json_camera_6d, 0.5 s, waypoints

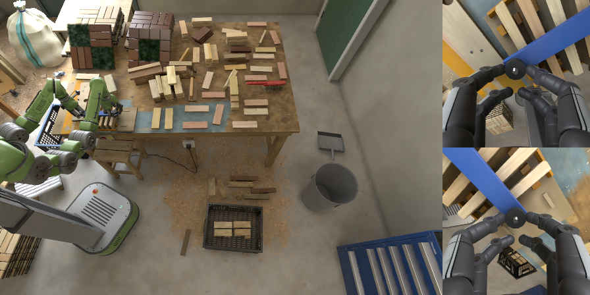R -658 -218 1486, -1 45 89, 60 -71 36, 27, tips 18 -22 147, 18 21 147, -18 11 143, -18 -11 143. L -887 -209 1478, -1 46 89, 85 48 -24, 26, tips 19 20 147, 18 -22 147, -18 -12 144, -18 10 144. Base. Camera 2091, 2 -45 -89
{"right": {"position": [-0.658, -0.218, 1.486], "rotation": [-0.796, -0.546, 0.261, 0.605, -0.708, 0.364], "gripper": 0.027, "thumb": [0.018, -0.022, 0.147], "index": [0.018, 0.021, 0.147], "middle": [-0.018, 0.011, 0.143], "ring": [-0.018, -0.011, 0.143]}, "left": {"position": [-0.887, -0.209, 1.478], "rotation": [0.534, -0.750, 0.390, 0.846, 0.479, -0.236], "gripper": 0.026, "thumb": [0.019, 0.020, 0.147], "index": [0.018, -0.022, 0.147], "middle": [-0.018, -0.012, 0.144], "ring": [-0.018, 0.010, 0.144]}, "base": [0.000, 0.000, 0.000]}

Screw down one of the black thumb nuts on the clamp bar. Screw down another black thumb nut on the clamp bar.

{"right": {"position": [-0.655, -0.234, 1.494], "rotation": [-0.929, 0.323, -0.181, -0.369, -0.832, 0.413], "gripper": 0.034, "thumb": [0.018, -0.025, 0.147], "index": [0.018, 0.025, 0.147], "middle": [-0.018, 0.023, 0.147], "ring": [-0.018, -0.023, 0.147]}, "left": {"position": [-0.869, -0.208, 1.479], "rotation": [-0.447, -0.800, 0.400, 0.894, -0.394, 0.212], "gripper": 0.037, "thumb": [0.019, 0.026, 0.147], "index": [0.018, -0.027, 0.146], "middle": [-0.018, -0.024, 0.146], "ring": [-0.018, 0.023, 0.146]}, "base": [0.000, 0.000, 0.000]}
